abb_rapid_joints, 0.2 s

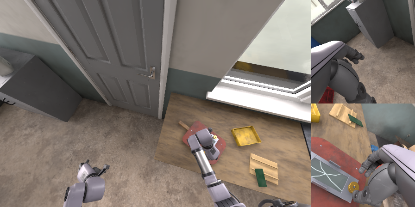R joints -16 5 97 -15 -112 147, 201 -379 92, 1 0 -100, -85 -52 0, 41, tips 15 19 124, 23 74 126, 5 75 125, -11 40 66, -27 37 60. L joints -32 26 130 164 75 -107, 294 325 179, 13 2 -99, -61 -79 -9, 96, tips 15 12 123, 26 -105 124, 5 -106 125, -16 -106 122, -40 -102 103. Torso joints 659. Base. Head -15 63. Camera 221 -16 953, 44 -12 -89, -26 -97 0
T_ROB_R: MoveAbsJ [-15.7,5.0,96.9,-14.7,-112.5,146.8], vmax, fine, tool0;
T_ROB_R: g_MoveTo 40.8;
T_ROB_R: Set_thumb [15.2,18.8,124.0];
T_ROB_R: Set_index [22.9,74.3,125.7];
T_ROB_R: Set_middle [5.0,74.8,125.1];
T_ROB_R: Set_ring [-11.3,39.9,66.2];
T_ROB_R: Set_little [-27.0,37.4,59.7];
T_ROB_L: MoveAbsJ [-31.7,25.9,129.6,163.9,75.4,-106.8], vmax, fine, tool0;
T_ROB_L: g_MoveTo 96.0;
T_ROB_L: Set_thumb [15.0,12.0,123.1];
T_ROB_L: Set_index [25.9,-105.4,124.4];
T_ROB_L: Set_middle [5.0,-106.2,125.3];
T_ROB_L: Set_ring [-16.1,-106.4,121.7];
T_ROB_L: Set_little [-39.7,-102.0,103.2];
Set_torso [659.3];
Set_base [0.0,0.0,0.0];
Set_head [-14.9,62.9];

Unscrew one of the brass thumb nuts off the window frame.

T_ROB_R: MoveAbsJ [-15.0,4.8,95.4,-13.8,-112.4,148.9], vmax, fine, tool0;
T_ROB_R: g_MoveTo 41.0;
T_ROB_R: Set_thumb [15.3,18.7,124.0];
T_ROB_R: Set_index [23.1,74.5,125.7];
T_ROB_R: Set_middle [5.0,75.0,125.1];
T_ROB_R: Set_ring [-11.3,39.9,66.5];
T_ROB_R: Set_little [-27.0,37.4,60.0];
Set_base [-0.1,-0.1,0.0];
